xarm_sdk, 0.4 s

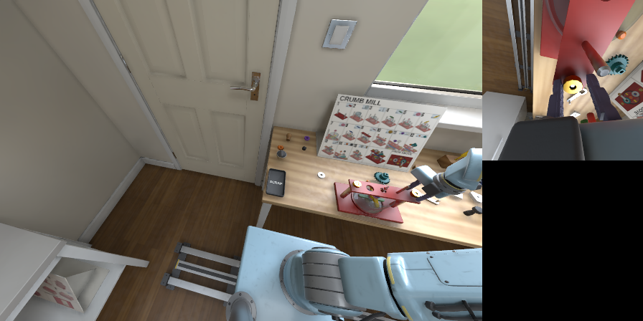R 382 -356 131, 0 -1 -100, 89 45 0, 34. Base. Camera 12 202 661, 58 14 -80, 23 -97 0
arm.set_servo_cartesian([382.1, -355.7, 130.8, -179.8, 0.5, 116.9])
arm.set_gripper_position(397)
base.move(0.0, 0.0, 0.0)

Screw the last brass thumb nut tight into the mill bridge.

arm.set_servo_cartesian([383.3, -356.5, 130.8, -179.8, 0.5, 120.9])
